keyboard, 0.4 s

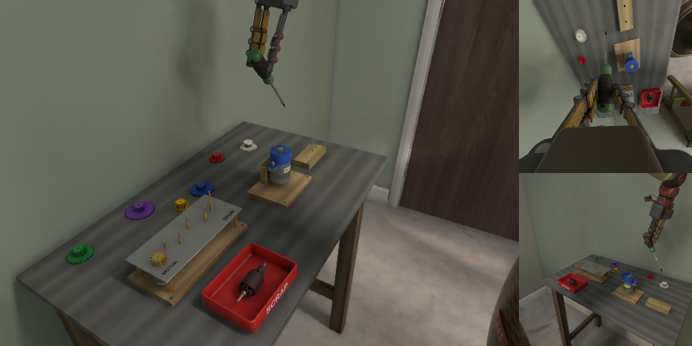R -1 252 859, -25 95 -17, 72 7 -69, 33. Camera 550, -2 55 84, 100 3 0

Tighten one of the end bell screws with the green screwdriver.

> d28 r10 s27 k14 q6 j10 x33
